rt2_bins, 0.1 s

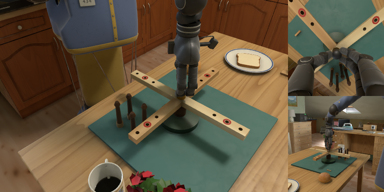R 716 109 153, 1 1 -100, 94 -34 1, 19, tips 0 -21 176, 15 20 178, -15 20 178. Camera 1164 -199 577, -70 28 -65, 39 92 -2

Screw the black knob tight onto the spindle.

0 128 128 126 128 128 128 248 128 128 128 128 128 128 128 128 128
